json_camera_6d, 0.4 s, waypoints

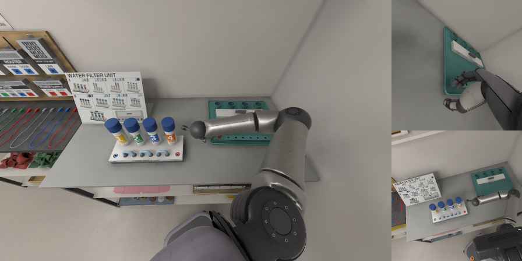R 64 42 686, 0 62 79, 64 -61 47, 33, tips 13 16 104, 20 62 105, 5 62 105, -8 34 55. Base. Head -31 52. Camera 636, 0 -62 -78
{"arm": {"position": [0.064, 0.042, 0.686], "rotation": [-0.769, -0.500, 0.398, 0.639, -0.605, 0.475], "gripper": 0.033, "thumb": [0.013, 0.016, 0.104], "index": [0.020, 0.062, 0.105], "middle": [0.005, 0.062, 0.105], "ring": [-0.008, 0.034, 0.055]}, "base": [0.000, 0.000, 0.000], "head": [-0.538, 0.901]}

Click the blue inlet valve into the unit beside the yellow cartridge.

{"arm": {"position": [0.065, 0.053, 0.701], "rotation": [-0.769, -0.501, 0.397, 0.639, -0.605, 0.474], "gripper": 0.033, "thumb": [0.012, 0.017, 0.104], "index": [0.020, 0.063, 0.105], "middle": [0.005, 0.061, 0.105], "ring": [-0.008, 0.034, 0.055]}, "base": [0.000, 0.000, 0.000], "head": [-0.539, 0.901]}
